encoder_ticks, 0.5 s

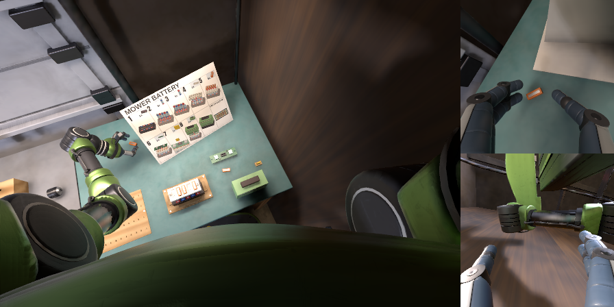R joints 0 -60 99 2 109 0, -1 -226 1275, -13 -2 99, -99 3 -13, 126, tips 0 -75 146, 12 74 147, -12 74 147. L joints 36 17 65 27 -105 -12, 540 402 920, 55 -26 -79, -74 -59 -32, 46, tips 0 32 146, 12 -31 147, -12 -31 147. Torso joints 814. Base. Head -7 68. Camera 87 -6 1794, 37 -5 -93, -12 -99 0
2048,1366,3170,2069,3287,2050,126,0,-75,146,12,74,147,-12,74,147,2454,2241,2784,2356,858,1909,46,0,32,146,12,-31,147,-12,-31,147,814,0,0,2048,1970,2824

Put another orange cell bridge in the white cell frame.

2049,1366,3169,2069,3288,2051,126,0,-75,146,12,74,147,-12,74,147,2403,2361,2607,2361,862,2224,46,0,32,146,12,-31,147,-12,-30,147,814,0,0,2048,1969,2823
